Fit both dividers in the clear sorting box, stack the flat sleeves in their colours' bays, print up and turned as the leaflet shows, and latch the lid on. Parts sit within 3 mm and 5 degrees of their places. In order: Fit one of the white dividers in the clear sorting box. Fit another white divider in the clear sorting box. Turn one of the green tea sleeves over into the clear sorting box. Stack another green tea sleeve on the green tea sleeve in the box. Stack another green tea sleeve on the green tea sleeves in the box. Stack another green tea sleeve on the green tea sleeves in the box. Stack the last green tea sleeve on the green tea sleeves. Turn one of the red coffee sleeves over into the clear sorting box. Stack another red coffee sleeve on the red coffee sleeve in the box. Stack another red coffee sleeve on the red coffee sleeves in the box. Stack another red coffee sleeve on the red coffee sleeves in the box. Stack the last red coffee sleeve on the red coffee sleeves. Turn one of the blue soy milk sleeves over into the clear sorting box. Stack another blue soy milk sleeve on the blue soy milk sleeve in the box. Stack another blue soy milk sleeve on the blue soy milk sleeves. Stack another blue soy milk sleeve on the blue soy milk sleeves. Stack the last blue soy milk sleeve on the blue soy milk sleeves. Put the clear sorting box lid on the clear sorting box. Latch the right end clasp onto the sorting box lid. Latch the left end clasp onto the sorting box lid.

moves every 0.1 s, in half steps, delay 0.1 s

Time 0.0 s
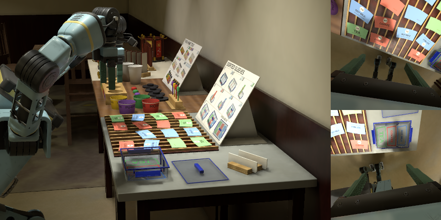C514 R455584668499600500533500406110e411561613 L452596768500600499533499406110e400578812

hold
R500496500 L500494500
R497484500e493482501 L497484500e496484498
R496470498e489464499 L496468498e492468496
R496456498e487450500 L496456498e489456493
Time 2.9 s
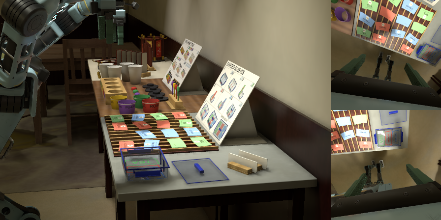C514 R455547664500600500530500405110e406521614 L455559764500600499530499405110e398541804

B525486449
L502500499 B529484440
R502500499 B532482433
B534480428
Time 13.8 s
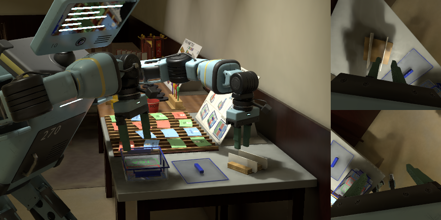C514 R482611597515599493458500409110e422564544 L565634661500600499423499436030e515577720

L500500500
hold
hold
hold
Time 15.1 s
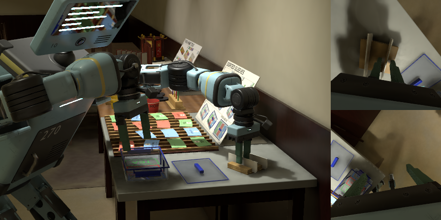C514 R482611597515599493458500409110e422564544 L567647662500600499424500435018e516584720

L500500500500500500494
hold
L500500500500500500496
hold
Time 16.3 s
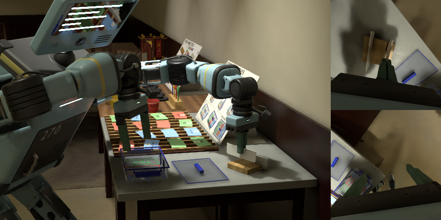C514 R482611597515599493458500409110e422564544 L564636662500600499425500433002e516579722

L408468510501468502500e493468562
L389486512501460502500
L378498513500458503500
L373502511498456501500e490484552
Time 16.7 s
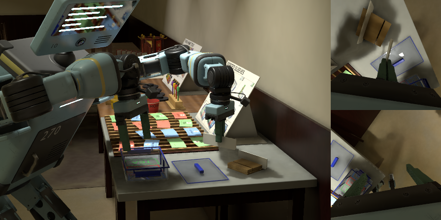C514 R482611597515599493458500409110e422565544 L544629664501600500444500417002e514571734

L372504513498454501500e488478540
L369504512500454503500
L370504514500454503500
L372502513501454502500
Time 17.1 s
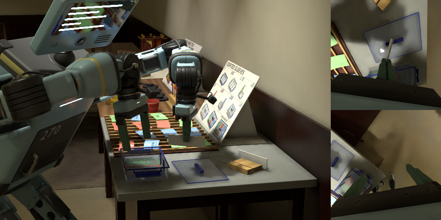C514 R482611597515599493458500409110e422564544 L516630667501600499474500403002e512567743

L372502513501454502500e493476495
L381504511500458503500e494476487
L395506510498464501500e496478483
L425514506498474501500
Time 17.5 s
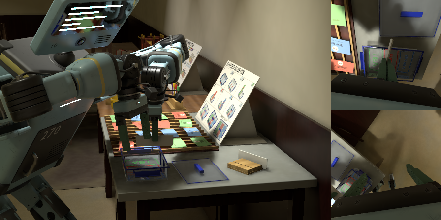C514 R482611597515599493458500409110e422564544 L491630670501600500506500400002e511563743

L458524502500486503500
L484522500
L497510500500498500500
hold
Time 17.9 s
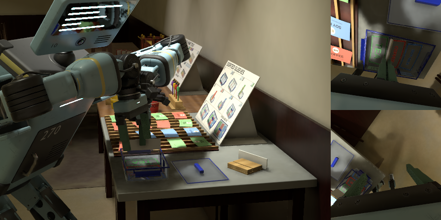C514 R482611597515599493458500409110e422564544 L483634670500600499515499401002e511562740

hold
hold
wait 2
L500504497500498500500
L499510496
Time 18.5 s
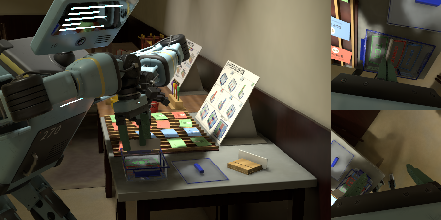C514 R482611597515599493458500409110e422564544 L483634670500600499516499401002e511562740

L500518497500498500500
L500524500
L500526500
L500528500
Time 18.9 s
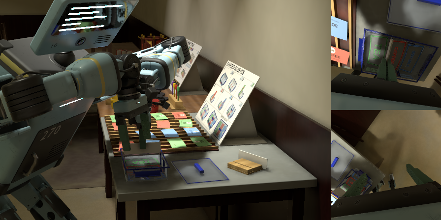C514 R482611597515599493458500409110e422564544 L483637670500600499517499401002e512564739

L500532500
L499536498
L499534498e504510489
L500528500e503506495
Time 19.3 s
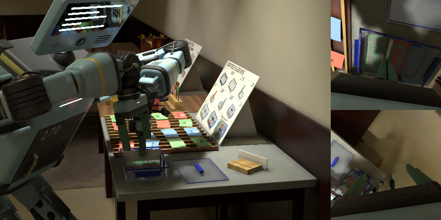C514 R482611597515599493458500409110e422564544 L483644669500600500517499401002e513568737

L500514500e502508496
hold
hold
hold
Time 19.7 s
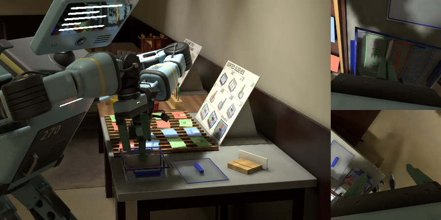C514 R482611597515599493458500409110e422564544 L483648669500600499517499401002e514569736

L500500500
hold
hold
hold
L500500500500500500524
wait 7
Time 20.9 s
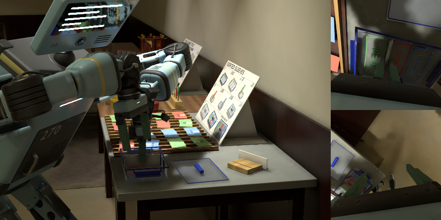C514 R482611597515599493458500409110e422564544 L483648669500600499517499401019e514570736

hold
L500484500
L501464502500500500504
L514440502500504500500
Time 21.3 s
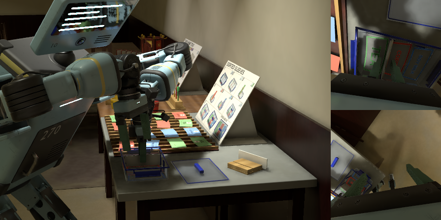C514 R482611597515599493458500409110e422564544 L483647669500600499517499401026e513569736

L531424501500510500500
L564434500500520500500
L597460499500532500500e492498535
L618484500501538502500e497510525
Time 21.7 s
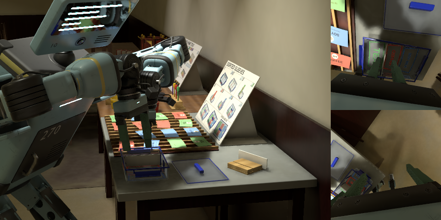C514 R482611597515599493458500409110e422564544 L490633670500600499509499400030e511564743

L624496501500540500500e501518514
L624502501502540499500e505522503
L624502498500540497500e507516492
L625502500500540497500
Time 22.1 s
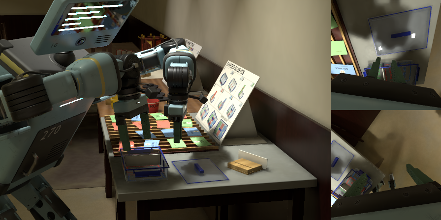C514 R482611597515599493458500409110e422564544 L516630670499600499480499402030e511567747

L625500500500540497500
L622502499502540499500
L624500498500540500500
L621500498499540498500e511512443
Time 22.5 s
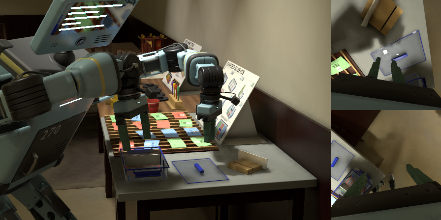C514 R482611597515599493458500409110e422564544 L542630670499600500453499412030e513571741

L614502499500536497500
L603504497500534497500
L592514496500530497500
L570524498500522497500
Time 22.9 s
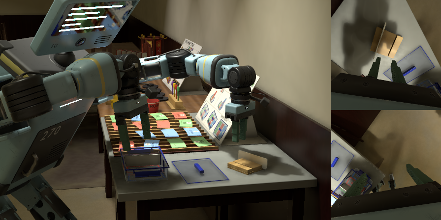C514 R482611597515599493458500409110e422565544 L566630671499600499431499428030e515575728

L537532498500512497500
L512528498
L502516499
hold
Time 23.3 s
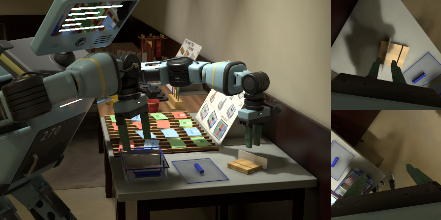C514 R482611597515599493458500409110e422565544 L576636671500600499424499435030e516580719

hold
hold
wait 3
L500516500
L500530500
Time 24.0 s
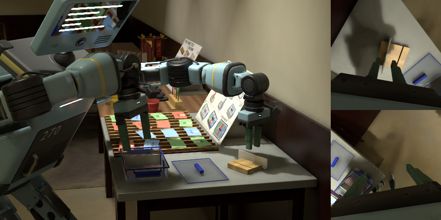C514 R482611597515599493458500409110e422565544 L576637671500600499424500435030e516580719

L500538500
L500538500500500500494e502512496
L498534501
L500526500500500500494
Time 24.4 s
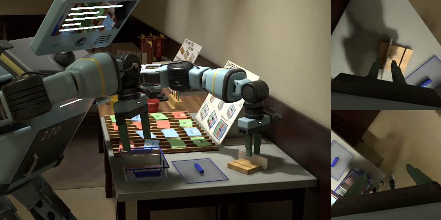C514 R482611597515599493458500409110e422564544 L576644671500600500424500435029e516584719

L500516500500500500494
hold
L500500500500500500494
hold
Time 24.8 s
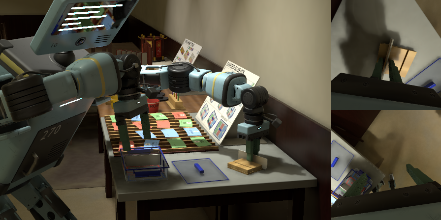C514 R482611597515599493458500409110e422564544 L576648671500600499424500435018e516585719

L500500500500500500496
hold
L500500500500500500497
hold
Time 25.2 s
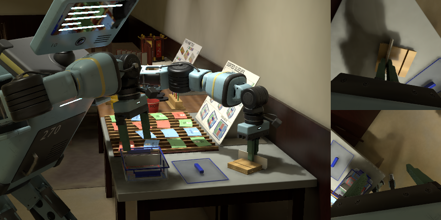C514 R482611597515599493458500409110e422564544 L576648671500600499424500435006e516585719

L500500500
hold
L500496500500500500497
L500480500
L498458501
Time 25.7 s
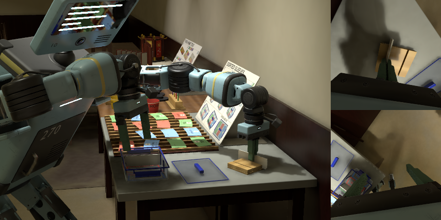C514 R482611597515599493458500409110e422564544 L576647671500600499424500435002e516585719

L489432499500498500504
L473420496500492500500
Re500500500 L447434491500482500500e497454541
L422462486501474502500e493460552
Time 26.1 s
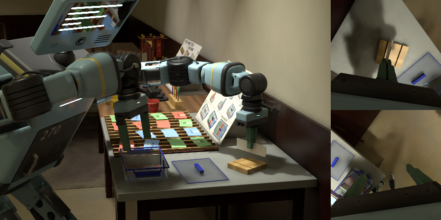C514 R482611597515599493458500409110e422564544 L573634670501600499426500433002e516579722

L404484482501468502500e493470552
L389494479500464503500
L380500478498462501500
L379502476498460501500
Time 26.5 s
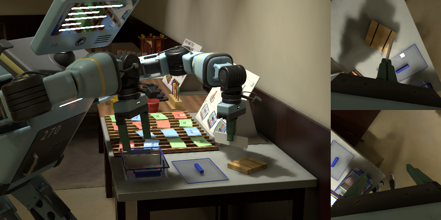C514 R482611597515599493458500409110e422564544 L554629666501600500442500418002e514571733

L377504478500458503500e494482515
L377504478500458503500e494476505
L379504476500460503500e495478494
L379502476498460501500e496480485
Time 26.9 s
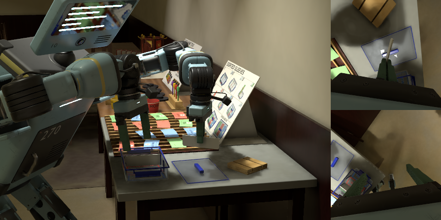C514 R482611597515599493458500409110e422564544 L528629662501600500469500405002e513567737

L376504476500460500500e497482474
L379502476501460502500e496476463
L387502477500462503500e495476458
L400504480498468501500e493478457
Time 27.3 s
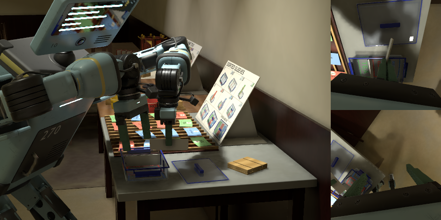C514 R482611597515599493458500409110e422564544 L502630656501600500498500400002e512563732

L428512486498476501500
L460522491500486503500
L485522497501494502500
L497512500500498500500
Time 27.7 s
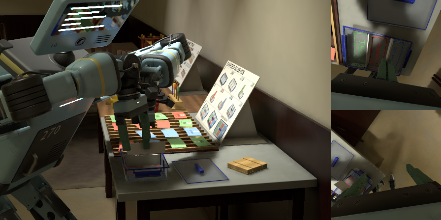C514 R482611597515599493458500409110e422564544 L486632653500600500516500401002e511560724

L500502500
hold
hold
hold
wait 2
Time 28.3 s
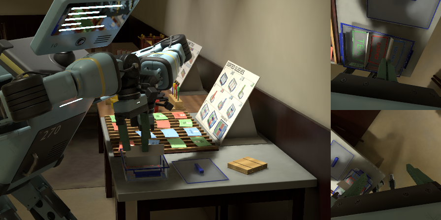C514 R482611597515599493458500409110e422564544 L485634653500600500517500401002e512561723

L499506498
L498512497
L499518498
L500522500
L500528500
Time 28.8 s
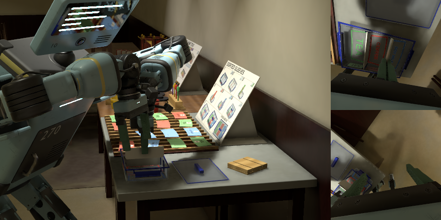C514 R482611597515599493458500409110e422564544 L485636653500600500517500401002e512562722

L500530500
L500532500
L500536500
L498534501e503514490
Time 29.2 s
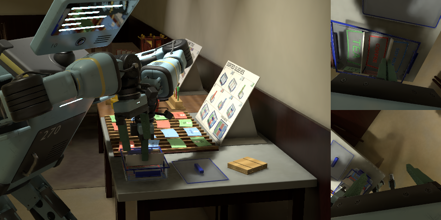C514 R482611597515599493458500409110e422564544 L485642653500600500517500402002e513566721

L499526498e502508493
L500516500e501506494
hold
hold
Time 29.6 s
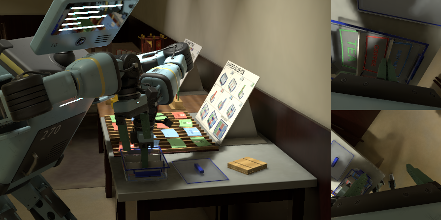C514 R482611597515599493458500409110e422564544 L485648653500600500517500401002e513568720

hold
L500500500500500500524
hold
hold
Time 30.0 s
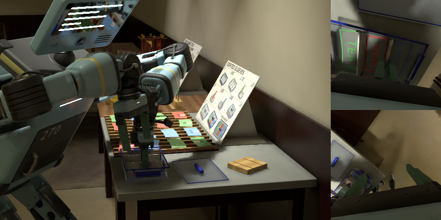C514 R482611597515599493458500409110e422564544 L485648653500600500517500401017e513568720

hold
L500490500
L500474500
L500452500500500500540
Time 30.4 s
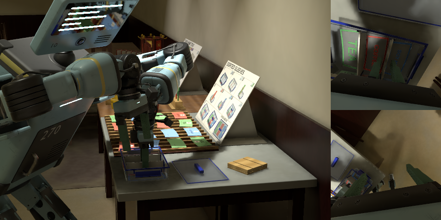C514 R482611597515599493458500409110e422564544 L485646653500600500517500401026e513568720

L501432502500500500540
L500420500500500500538
L500422500e486458514
L500436500e486462511
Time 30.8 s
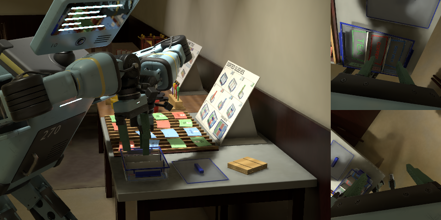C514 R482611597515599493458500409110e422564544 L485632653500600499517499401066e512561723

L502454499
L500474500
L500490500
hold
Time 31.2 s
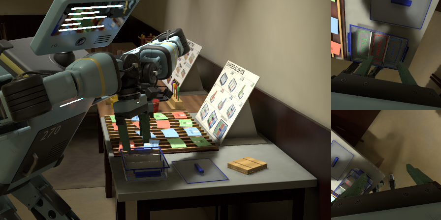C514 R482611597515599493458500409110e422564544 L485623653500600499517499401068e510556725

hold
B499500501
B495496510
B487489526
B479481544
